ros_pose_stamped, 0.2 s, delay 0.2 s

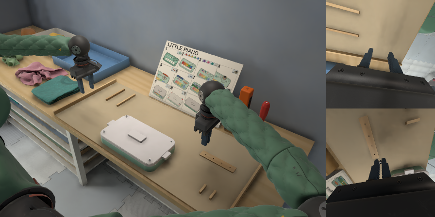R 692 -221 111, 0 0 -100, -100 -6 0, 8. L 593 379 129, 0 0 -100, -100 -6 0, 43. Camera 33 -596 802, 60 54 -59, 67 -74 1
right_pose: {position: {x: 0.6921, y: -0.2212, z: 0.1110}, orientation: {x: 0.727, y: -0.687, z: 0.001, w: 0.001}}
right_gripper: {position: 0.0083}
left_pose: {position: {x: 0.5931, y: 0.3789, z: 0.1290}, orientation: {x: -0.728, y: 0.686, z: 0.000, w: 0.000}}
left_gripper: {position: 0.0433}

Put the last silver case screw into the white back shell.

right_pose: {position: {x: 0.6595, y: -0.1243, z: 0.1095}, orientation: {x: 0.727, y: -0.687, z: -0.001, w: 0.001}}
right_gripper: {position: 0.0073}
left_pose: {position: {x: 0.5930, y: 0.3789, z: 0.1289}, orientation: {x: -0.728, y: 0.686, z: 0.000, w: 0.000}}
